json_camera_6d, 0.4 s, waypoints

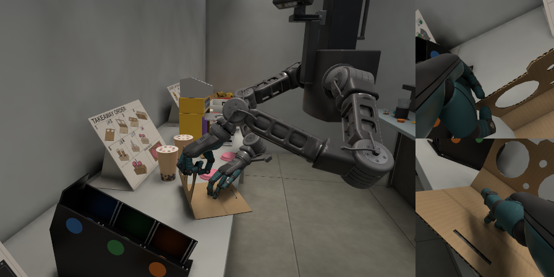R 66 203 994, -20 98 5, -79 -13 -60, 0, tips 55 102 78, 21 101 125, 1 101 121, -13 103 121. L -36 112 812, -6 96 28, 96 -2 27, 5, tips 18 -33 106, 18 -63 108, 6 -44 74, -10 -40 66. Camera 1246, 0 -95 -30
{"right": {"position": [0.066, 0.203, 0.994], "rotation": [0.576, 0.157, -0.802, -0.793, -0.131, -0.595], "gripper": 0.000, "thumb": [0.055, 0.102, 0.078], "index": [0.021, 0.101, 0.125], "middle": [0.001, 0.101, 0.121], "ring": [-0.013, 0.103, 0.121]}, "left": {"position": [-0.036, 0.112, 0.812], "rotation": [-0.260, -0.288, 0.922, 0.964, -0.017, 0.266], "gripper": 0.005, "thumb": [0.018, -0.033, 0.106], "index": [0.018, -0.063, 0.108], "middle": [0.006, -0.044, 0.074], "ring": [-0.010, -0.040, 0.066]}}

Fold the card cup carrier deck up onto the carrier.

{"right": {"position": [0.069, 0.213, 1.004], "rotation": [0.568, 0.157, -0.808, -0.806, -0.093, -0.585], "gripper": 0.000, "thumb": [0.055, 0.102, 0.078], "index": [0.020, 0.096, 0.127], "middle": [0.000, 0.089, 0.122], "ring": [-0.012, 0.103, 0.122]}, "left": {"position": [0.009, 0.128, 0.830], "rotation": [-0.260, -0.291, 0.921, 0.937, 0.154, 0.314], "gripper": 0.000, "thumb": [0.019, -0.043, 0.102], "index": [0.019, -0.053, 0.104], "middle": [0.006, -0.044, 0.068], "ring": [-0.010, -0.040, 0.061]}}
